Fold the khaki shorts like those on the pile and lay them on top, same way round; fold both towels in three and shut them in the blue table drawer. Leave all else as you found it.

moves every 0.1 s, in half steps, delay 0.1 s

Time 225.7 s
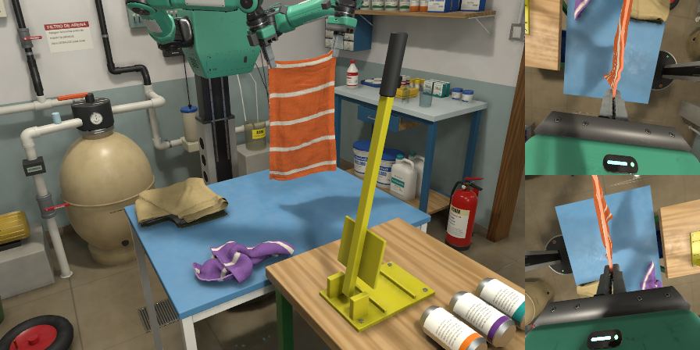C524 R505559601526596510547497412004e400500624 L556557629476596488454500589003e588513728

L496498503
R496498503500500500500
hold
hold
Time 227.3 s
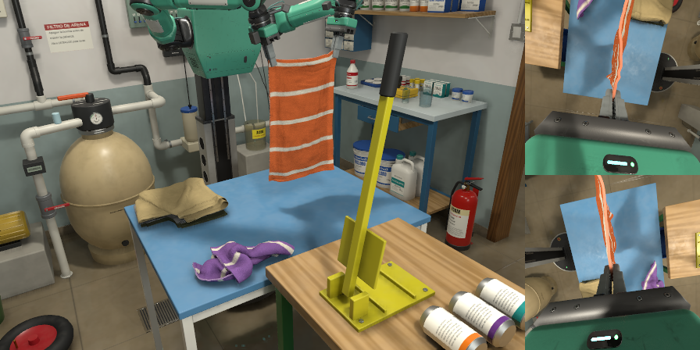C524 R505557601524596513548500412004e402500624 L556558629476596487452500588003e588513728

hold
hold
hold
hold
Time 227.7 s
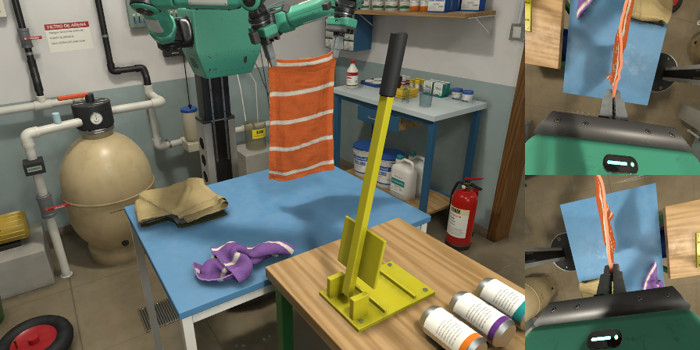C524 R505557601524596513548500412004e402500624 L556558629476596487452500588003e588513728

hold
hold
hold
hold
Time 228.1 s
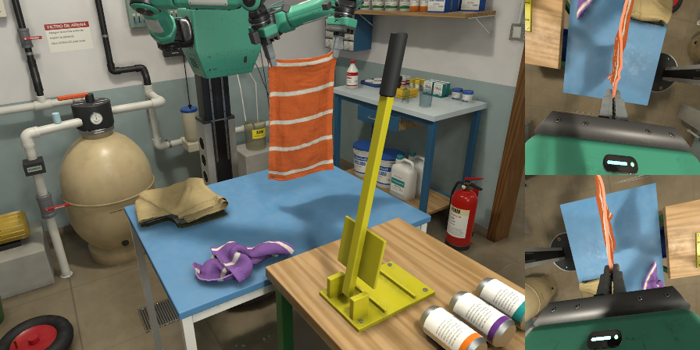C524 R505557601524596513548500412004e402500624 L556558629476596487452500588003e588513728

hold
hold
hold
hold
